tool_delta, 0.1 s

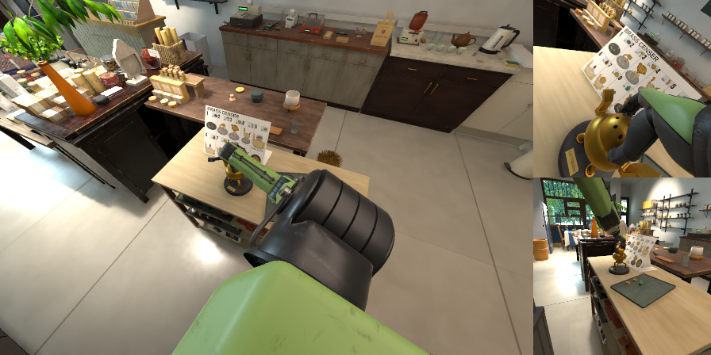R -163 695 584, 1 100 0, -7 1 100, 65, tips 15 7 124, 24 87 126, 6 87 125, -10 43 56. Base. Head -58 54. Camera 866, 0 81 59, 100 0 0

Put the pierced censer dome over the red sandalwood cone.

R500499504500500500485t500515499i499492500m500491499r500500500 B500500500 E501500
